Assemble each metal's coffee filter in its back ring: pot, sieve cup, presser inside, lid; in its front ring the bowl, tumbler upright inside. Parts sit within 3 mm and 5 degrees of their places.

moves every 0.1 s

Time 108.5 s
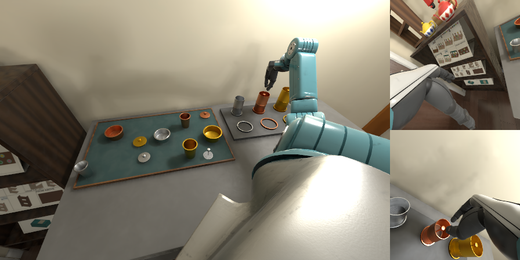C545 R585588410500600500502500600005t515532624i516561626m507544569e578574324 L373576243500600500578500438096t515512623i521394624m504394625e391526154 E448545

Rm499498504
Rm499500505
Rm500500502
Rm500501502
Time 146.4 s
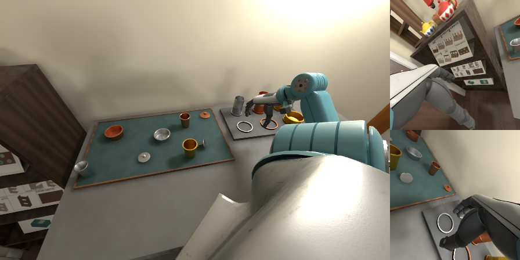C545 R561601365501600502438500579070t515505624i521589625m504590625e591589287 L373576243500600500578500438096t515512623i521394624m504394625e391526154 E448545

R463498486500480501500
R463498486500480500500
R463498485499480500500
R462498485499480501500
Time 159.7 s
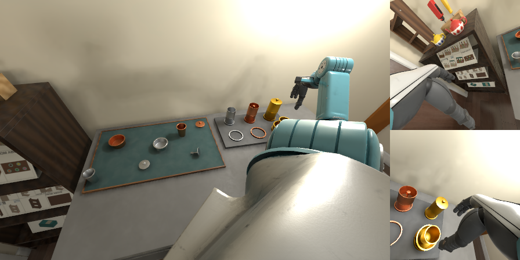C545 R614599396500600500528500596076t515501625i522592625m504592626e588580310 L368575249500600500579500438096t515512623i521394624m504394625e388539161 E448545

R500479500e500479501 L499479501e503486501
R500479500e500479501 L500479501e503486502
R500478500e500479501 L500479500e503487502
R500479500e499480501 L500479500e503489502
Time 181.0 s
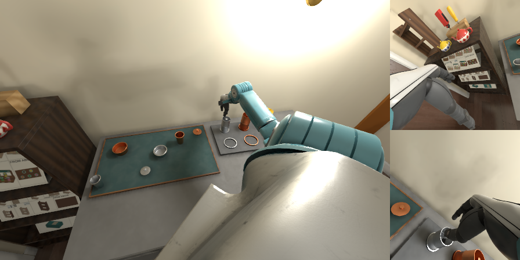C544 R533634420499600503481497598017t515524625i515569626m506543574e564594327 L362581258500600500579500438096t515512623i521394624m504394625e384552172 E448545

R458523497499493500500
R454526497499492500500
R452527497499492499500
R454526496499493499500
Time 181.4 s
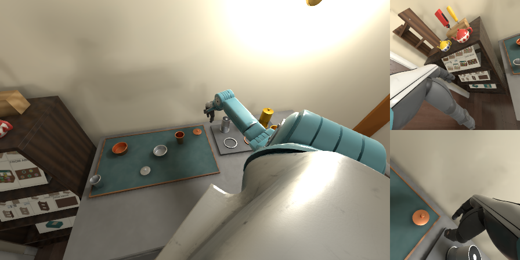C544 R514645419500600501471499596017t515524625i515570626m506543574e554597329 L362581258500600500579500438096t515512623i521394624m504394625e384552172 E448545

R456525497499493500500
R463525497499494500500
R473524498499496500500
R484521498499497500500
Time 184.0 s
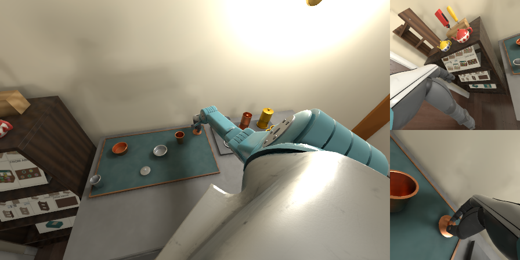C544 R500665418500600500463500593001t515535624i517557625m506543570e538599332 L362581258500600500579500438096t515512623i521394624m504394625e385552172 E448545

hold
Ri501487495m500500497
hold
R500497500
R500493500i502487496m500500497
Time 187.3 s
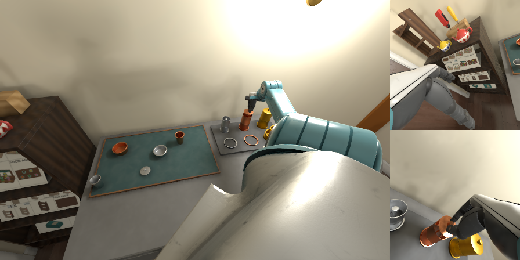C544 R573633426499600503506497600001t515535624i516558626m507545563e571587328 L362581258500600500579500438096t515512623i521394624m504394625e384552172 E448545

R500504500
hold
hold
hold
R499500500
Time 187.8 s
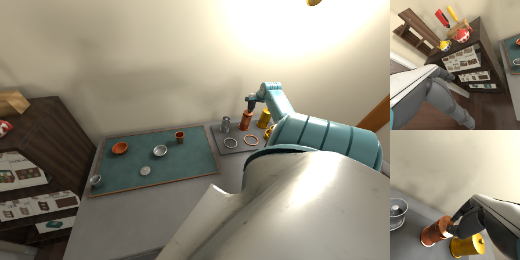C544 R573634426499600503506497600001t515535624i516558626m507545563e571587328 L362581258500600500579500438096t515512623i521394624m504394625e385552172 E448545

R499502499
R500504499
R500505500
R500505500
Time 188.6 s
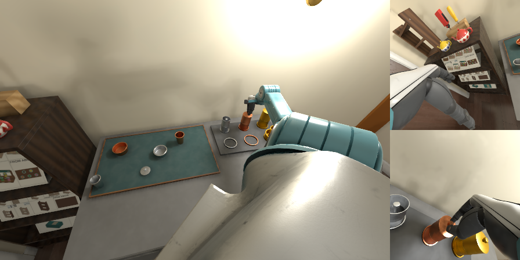C544 R573638426499600503506497600001t515535624i516558626m507545563e570588328 L362581258500600500579500438096t515512623i521394624m504394625e385552172 E448545

hold
hold
R500500500500498500500t502510497i502490496
R500500500500496500500t501503499i501496499
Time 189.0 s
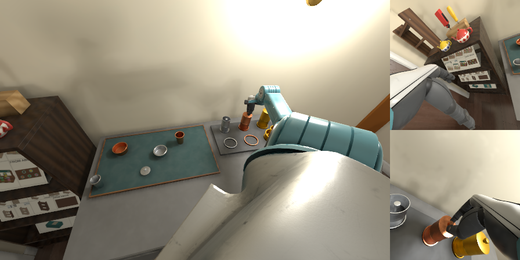C544 R573638426499600503504497600001t515535624i516558626m507545563e570588328 L362581258500600500579500438096t515512623i521394624m504394625e385552172 E448545

Rt500499500i500501500
Rt500499500
Rt500498500i500502500
Rt500498500i500502500
Rt500494500i499507500m500500502
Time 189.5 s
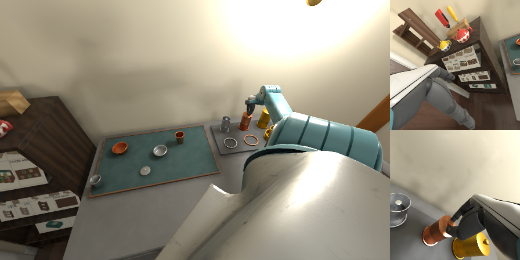C544 R573638426499600503503497600005t515532624i516560626m507545563e570588328 L362581258500600500579500438096t515512623i521394624m504394625e385552172 E448545

R500499500t500490500i499511499
R500492500t500493500i499509499m500499507
R497485499m500499504
R486484492500498500500i500501500m500499507
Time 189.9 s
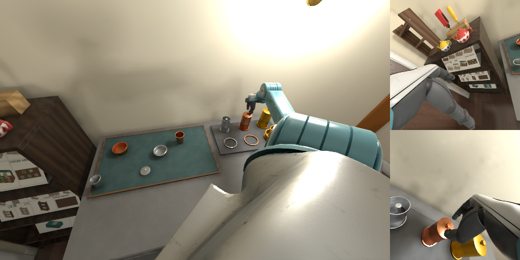C544 R572635426499600503503497600018t515524624i515570625m507544568e571587328 L362581258500600500579500438096t515512623i521394624m504394625e385552172 E448545

R473489485500496500500m500500502
R461498478500493500500m500500505
R453504475500492500500m500500502
R450508473499491500500
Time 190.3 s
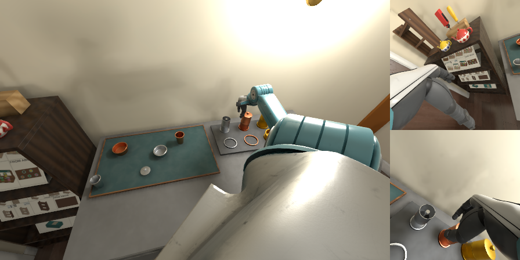C544 R555634416499600504493496600018t515524624i515570625m507543573e572593321 L362581258500600500579500438096t515512623i521394624m504394625e385552172 E448545

R449508473499491500500m499500502
R449509472499491500500
R449509472499490500500
R449508473499489500500
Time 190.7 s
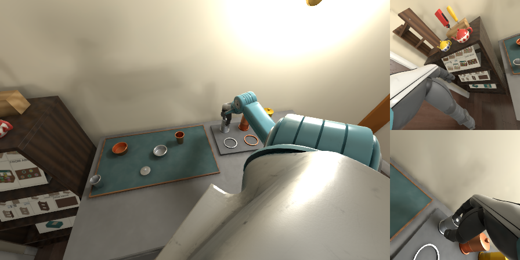C544 R534637405500600503479497598018t515524624i515570625m506543574e568600315 L362581258500600500579500438096t515512623i521394624m504394625e385552172 E448545

R450508473500489500500
R450508472500489500500
R449508472499489500500
R449508473499489500500
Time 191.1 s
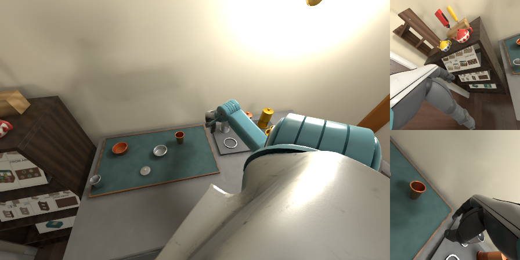C544 R513640393500600502464498593018t515524624i515570625m506543574e564604311 L362581258500600500579500438096t515512623i521394624m504394625e385552172 E448545

R449509473499489501500
R449508473499489501500
R450508473500489500500
R450508473500489500500
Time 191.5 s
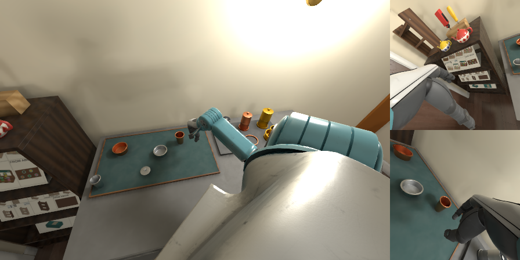C544 R494644383500600502452498588018t515524624i515570625m506543574e556608310 L362581258500600500579500438096t515512623i521394624m504394625e385552172 E448545

R449508472499489500500
R449508472499489500500
R450508472500489500500
R450508472500490500500
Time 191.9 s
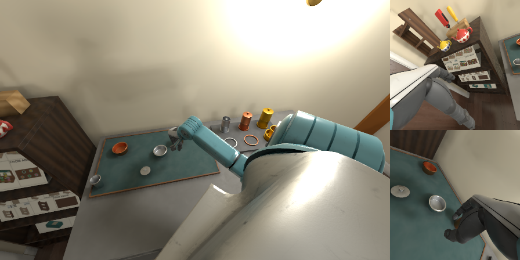C544 R471647370500600501437499578018t515524624i515570625m506543574e546611309 L362581258500600500579500438096t515512623i521394624m504394625e385552172 E448545

R450508473499490500500
R449508473499490500500
R450508473500491500500
R451508473500492500500
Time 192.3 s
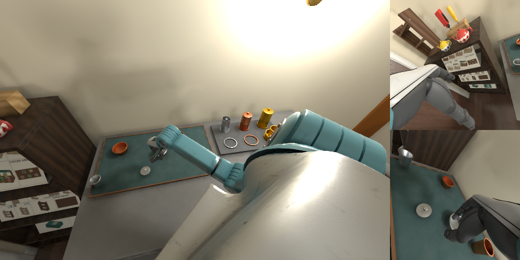C544 R450651359501600501427500569018t515524624i515570625m506543574e532613308 L362581258500600500579500438096t515512623i521394624m504394625e385552172 E448545

R454508475500492500500
R462511479500493501500e477498501
R472514485500495501500e487496507
R486515492e494497506
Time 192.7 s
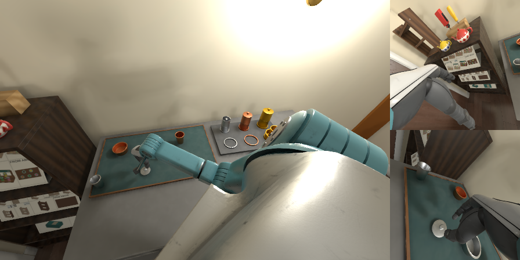C544 R435656351500600501422500562018t515524624i515570625m506543574e522612309 L362581258500600500579500438096t515512623i521394624m504394625e385552172 E448545

R496513497
R500509499
hold
hold
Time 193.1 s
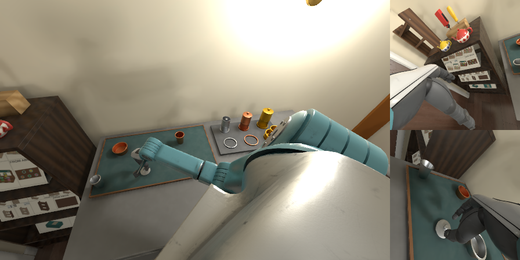C544 R435659350500600501422500562018t515524624i515570625m506543574e522612309 L362581258500600500579500438096t515512623i521394624m504394625e385552172 E448545

hold
R500504500t500505500i500496500
R500509500
R500512500499500500500i500495500
R501512500t500504500i500495500
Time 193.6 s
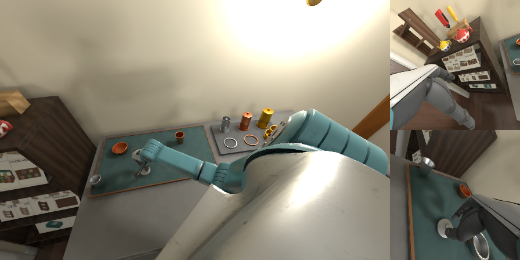C544 R435661350500600500422500562012t515528624i515567625m506543574e522612308 L362581258500600500579500438096t515512623i521394624m504394625e385552172 E448545

R500510500t500504500i500495500
R500508500i500495500
R500504500500499500500t499504500i500495500
Rt499504500i500495500
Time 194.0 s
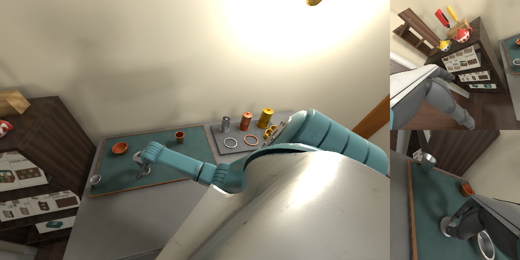C544 R435665350500600500421500562005t515532624i516561626m506543575e521612308 L362581258500600500579500438096t515512623i521394624m504394625e385552172 E448545

Rt500504500i501495500
Rt500501500i500498500
Rt501505498i501494498m500500499
Rt501510497i501489496m501500497
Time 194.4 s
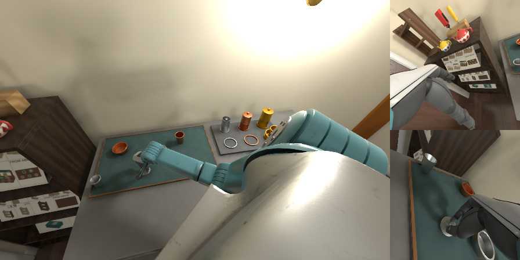C544 R435665350500600500421500561002t515533625i516559626m506543575e521612308 L362581258500600500579500438096t515512623i521394624m504394625e385552172 E448545

Rt501513496i502487495
Rm500500497
Rt501514496i502488496m500500497
R500499500m500500497
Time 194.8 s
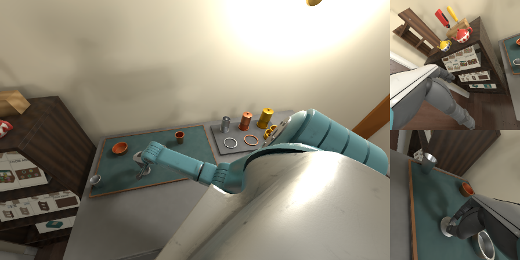C544 R435665350500600500421500561001t515534624i516557625m506543571e521612308 L362581258500600500579500438096t515512623i521394624m504394625e385552172 E448545

R500497500m500500497
R500493500
R500488500t502512496i502487495m500500497
R499484500
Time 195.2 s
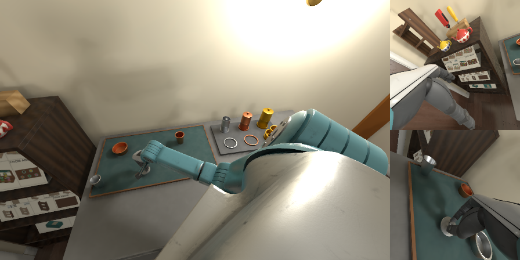C544 R435662350500600500421500561001t515535624i516558626m506544568e522612308 L362581258500600500579500438096t515512623i521394624m504394625e385552172 E448545

R500484500
R500486501t502513496m500500497
R500492501
hold
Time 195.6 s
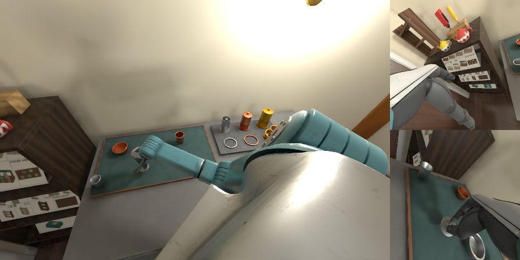C544 R435657351500600500421500562001t515534624i516558625m507544565e522612309 L362581258500600500579500438096t515512623i521394624m504394625e385552172 E448545

Rm500501498
hold
hold
R503494502500501500500
R508489505500502500500
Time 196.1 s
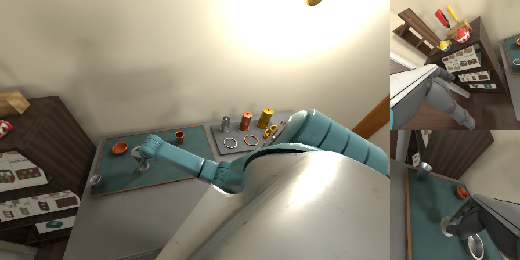C544 R436655351500600500422500562002t515534624i516558625m507545563e522612309 L362581258500600500579500438096t515512623i521394624m504394625e385552172 E448545

R518487511500503500500
R527489518500505500500
R536490524500507500500
R542490528500508499500
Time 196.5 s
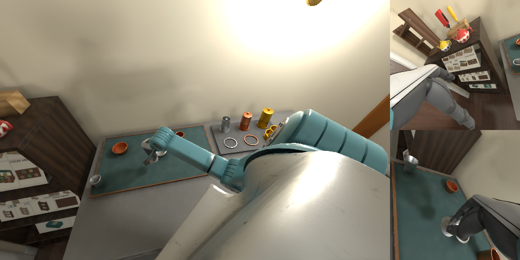C544 R448651359500600500427500568002t515534624i516558625m507545563e530611312 L362581258500600500579500438096t515512623i521394624m504394625e385552172 E448545

R545491529500508499500
R545491530500509500500
R545491530500510500500
R546491530500511500500
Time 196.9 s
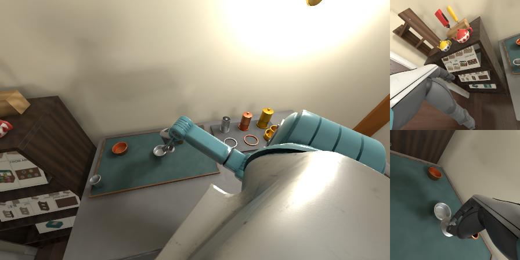C544 R467647372500600500437500577002t515534624i516558625m507545563e542610314 L362581258500600500579500438096t515512623i521394624m504394625e385552172 E448545

R546490530500511500500
R545490530500511499500
R545491529500511499500
R545491529500511499500
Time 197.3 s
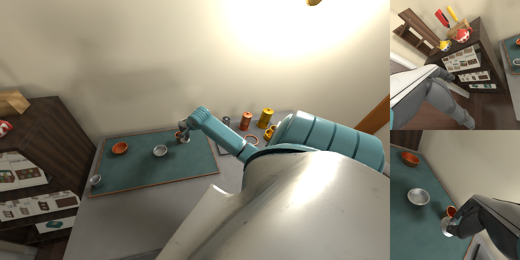C544 R486643384500600500450500586002t515534624i516558625m507545563e552606316 L362581258500600500579500438096t515512623i521394624m504394625e385552172 E448545

R545491530500511500500
R545490530500511500500
R546491530500511500500
R545490530501510499500
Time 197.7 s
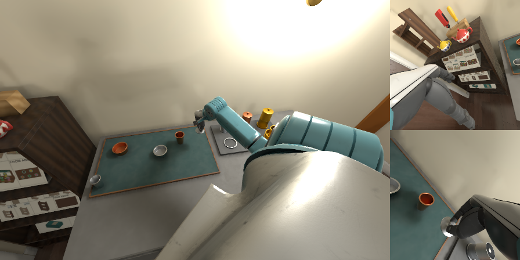C544 R505639396500600499464500593002t515534624i516557625m507545563e559602319 L362581258500600500579500438096t515512623i521394624m504394625e385552172 E448545

R545491530501510499500
R545491530500510500500
R546491529500510500500t503513496i502488496
R545490529500510499500
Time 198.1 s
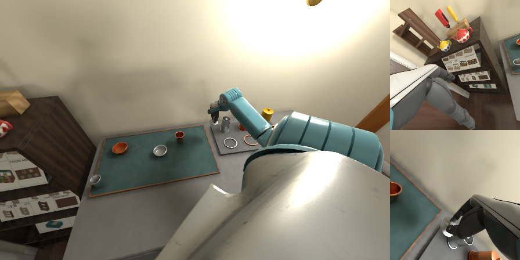C544 R524635409500600500477500597002t515534624i516558625m507545563e564598322 L362581258500600500579500438096t515512623i521394624m504394625e385552172 E448545

R543491528500509499500
R540492527501507500500
R533499522501506500500
R525505516501504500500
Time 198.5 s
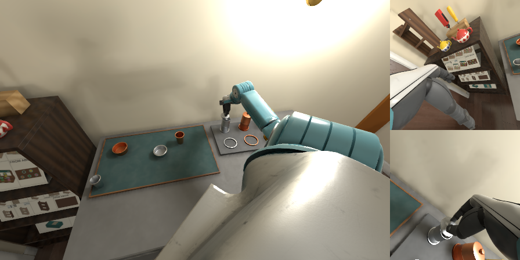C544 R539634419500600500487500599002t516534624i516558625m507545563e566593327 L362581258500600500579500438096t515512623i521394624m504394625e385552172 E448545

R513510509500502499500
R505511503500501499500
R500508500
hold
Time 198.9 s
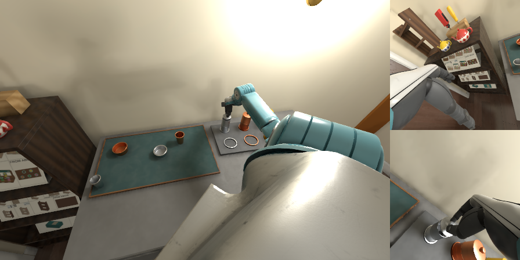C544 R541637420500600500488500599002t516534624i516558625m507545563e565593327 L362581258500600500579500438096t515512623i521394624m504394625e385552172 E448545

hold
R500500500
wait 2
R500501500
R501503501
R501504501
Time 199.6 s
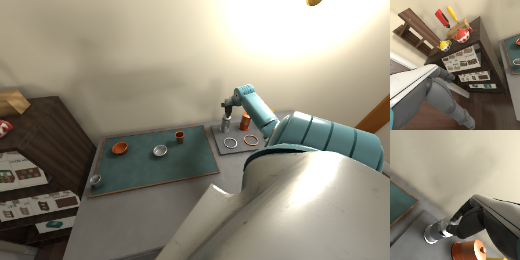C544 R541638420501600500488500599002t516534624i516558625m507545563e565593327 L362581258500600500579500438096t515512623i521394624m504394625e385552172 E448545

R500504500
R499505500
R500505500
R500505500
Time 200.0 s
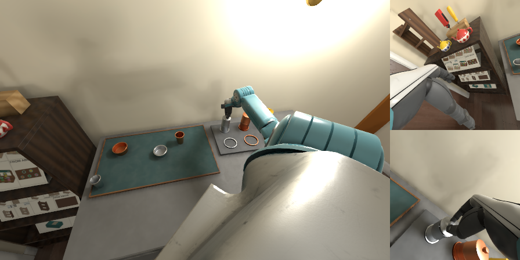C544 R541640421501600500488500599002t516534624i516558625m507545563e565593327 L362581258500600500579500438096t515512623i521394624m504394625e385552172 E448545

R500504500
R500503500
hold
R500501500
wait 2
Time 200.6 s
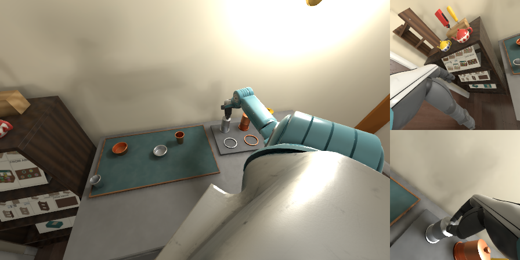C544 R541641421501600500488500599002t516534624i516558625m507545563e564593327 L362581258500600500579500438096t515512623i521394624m504394625e385552172 E448545

R500501500500498500500t501507498i501494498
R500501500500497500500t501500500i500499500
R500501500500497500500t500499500i500501500
Rt500498500i500502500
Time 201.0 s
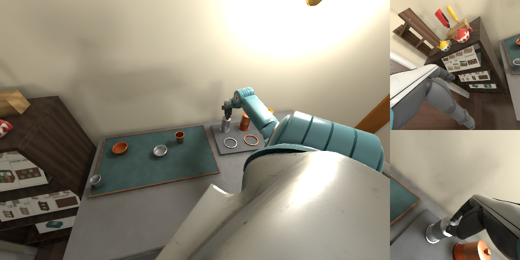C544 R541641421501600500485500599004t516533625i516559626m507545563e565593327 L362581258500600500579500438096t515512623i521394624m504394625e385552172 E448545

Rt500498500i500502500
R500500500t500497500i500503500
Rt500495500i499507500m500499504
R500499500t500496500i499508500
R500495500i499505500m500499508
